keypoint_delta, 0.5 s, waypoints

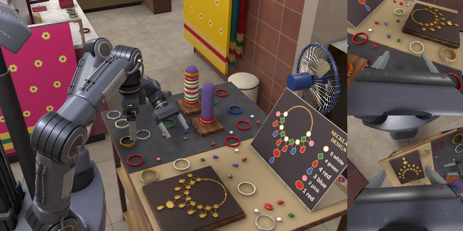R -142 690 945, 0 100 0, -12 0 99, 110. L -9 996 1306, 50 59 -64, -79 0 -61, 87. Base. Camera 1093, -1 57 82, 100 2 0

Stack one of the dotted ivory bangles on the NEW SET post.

R500500500500500500500500500 L520526417462499497482499467 B500500500
